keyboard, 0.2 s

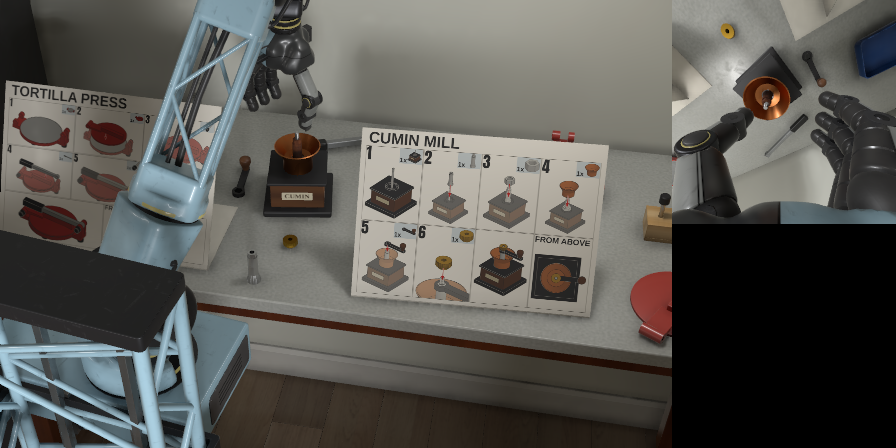R -101 1032 1607, -4 100 5, -73 -6 68, 86, tips 0 -54 176, 30 53 178, 0 54 178, -30 53 178. Camera 1237, 0 63 77, 100 0 0

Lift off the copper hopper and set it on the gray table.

> d14 f9 s11 q4 z22 thumb 0 -7 0 index 0 7 0 middle 0 7 0 ring 0 7 0
